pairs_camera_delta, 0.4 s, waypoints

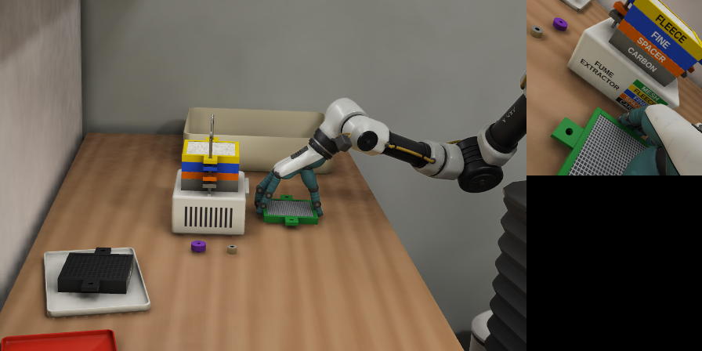R 54 72 1818, -7 96 27, -100 -5 -7, 96, tips 14 -15 122, 21 109 123, 5 107 125, -12 106 121, -28 98 106. Base. Camera 623, 5 -95 -30

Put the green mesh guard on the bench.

position x=+1 y=-10 z=-3 rotation rx=+0.1 ry=+0.6 rz=-0.5 thumb thumb_x=+0 thumb_y=-5 thumb_z=-2 index index_x=+0 index_y=+6 index_z=-3 middle middle_x=+0 middle_y=+6 middle_z=-4 ring ring_x=+0 ring_y=+6 ring_z=-3 little little_x=+0 little_y=+4 little_z=-2 | base forward=-1 left=+0 turn_left=+0.0
